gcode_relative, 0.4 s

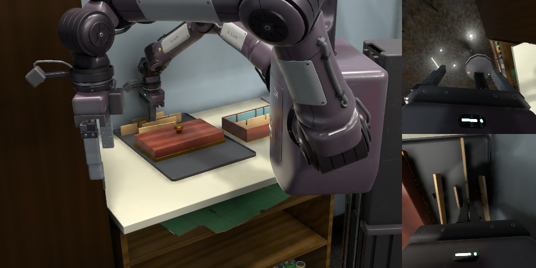R 469 -696 38, 7 -12 -99, 49 -86 13, 3. L 464 227 330, 0 0 -100, 0 -100 0, 110. Base. Camera 299 992 682, 0 -92 -39, -100 2 -4

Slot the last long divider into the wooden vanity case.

T1 G91 G1 X-4.1 Y0.3 Z68.2 A0.0 B0.0 C-2.5 S0.7
T2 G91 G1 X-0.3 Y0.2 Z0.1
